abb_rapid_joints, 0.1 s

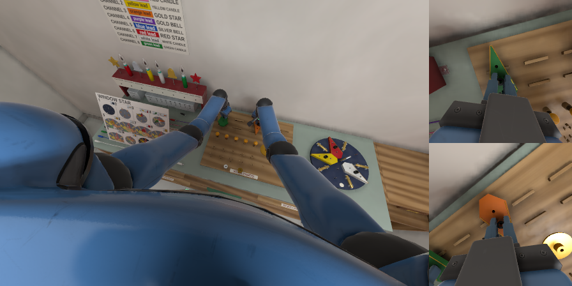R joints -13 43 36 -10 -67 41, 695 -110 54, 23 -11 -97, -43 -90 0, 16. L joints -8 39 43 5 -68 -19, 694 116 54, 23 -11 -97, -42 -91 0, 16. Torso joints 745. Base. Camera 92 17 851, 44 12 -89, 27 -96 0
T_ROB_R: MoveAbsJ [-12.9,42.7,36.2,-9.8,-67.3,41.0], vmax, fine, tool0;
T_ROB_R: g_MoveTo 15.6;
T_ROB_L: MoveAbsJ [-7.6,38.9,43.3,5.0,-68.0,-18.8], vmax, fine, tool0;
T_ROB_L: g_MoveTo 15.7;
Set_torso [745.5];
Set_base [0.0,0.0,0.0];

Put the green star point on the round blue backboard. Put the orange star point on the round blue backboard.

T_ROB_R: MoveAbsJ [-12.9,40.2,45.5,-9.4,-74.1,39.8], vmax, fine, tool0;
T_ROB_R: g_MoveTo 0.0;
T_ROB_L: MoveAbsJ [-7.6,37.1,51.9,4.7,-74.8,-17.9], vmax, fine, tool0;
T_ROB_L: g_MoveTo 0.4;
Set_base [0.0,-0.1,0.0];
